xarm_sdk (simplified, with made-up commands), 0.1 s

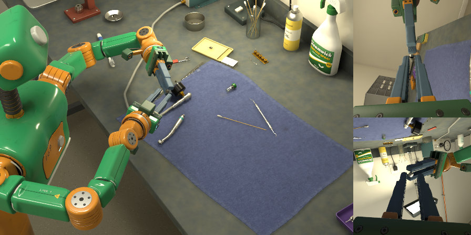R 359 220 156, 17 96 -21, -94 23 27, 20. L 366 257 150, 49 -87 -3, -31 -14 -94, 10. Camera 688 -887 1215, -18 69 -70, 97 22 -4
right.set_servo_cartesian([358.7, 219.9, 156.4, 128.2, 70.2, -153.7])
right.set_gripper_position(208)
left.set_servo_cartesian([365.8, 257.5, 150.0, -92.1, -19.9, -149.7])
left.set_gripper_position(103)

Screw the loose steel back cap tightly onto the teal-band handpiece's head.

right.set_servo_cartesian([360.8, 226.6, 156.4, 129.7, 69.9, -155.8])
left.set_servo_cartesian([365.8, 257.6, 150.0, -92.1, -19.9, -149.7])
left.set_gripper_position(86)
